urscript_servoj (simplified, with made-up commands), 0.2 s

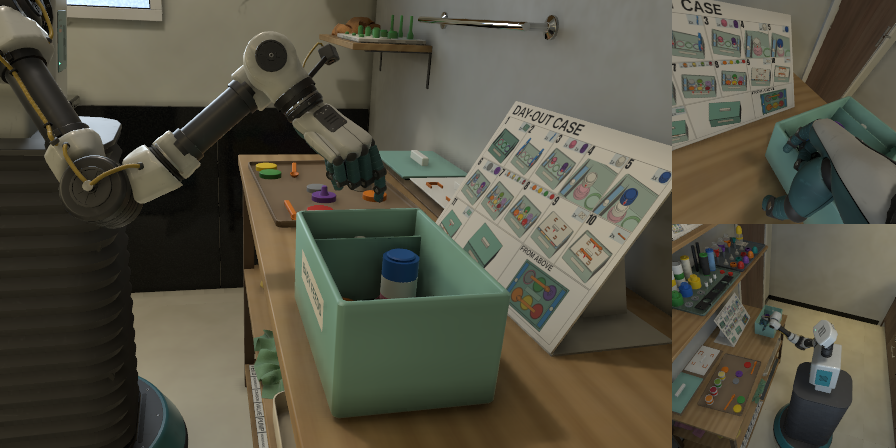R joints 31 31 106 11 -95 62, 556 -425 937, 29 19 -94, 58 -82 1, 41, tips 15 8 124, 15 85 125, 6 44 74, -10 40 66, -21 39 59. Torso joints 274. Base. Camera 307 -1244 1186, 24 91 -34, 97 -24 4
servoj([0.5483, 0.5463, 1.8541, 0.1916, -1.6547, 1.0776])
rq_move(146)
set_thumb([0.015, 0.008, 0.124])
set_index([0.015, 0.085, 0.125])
set_middle([0.006, 0.044, 0.074])
set_ring([-0.010, 0.040, 0.066])
set_little([-0.021, 0.039, 0.059])
set_torso([0.274])
set_base([0.000, 0.000, 0.0000])

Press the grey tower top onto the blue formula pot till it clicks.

servoj([0.4728, 0.3774, 1.8914, -0.0097, -1.6513, 1.0955])
rq_move(142)
set_index([0.015, 0.086, 0.125])
set_middle([0.006, 0.043, 0.074])
set_ring([-0.010, 0.040, 0.065])
set_little([-0.022, 0.039, 0.059])
set_base([0.000, 0.000, -0.0006])
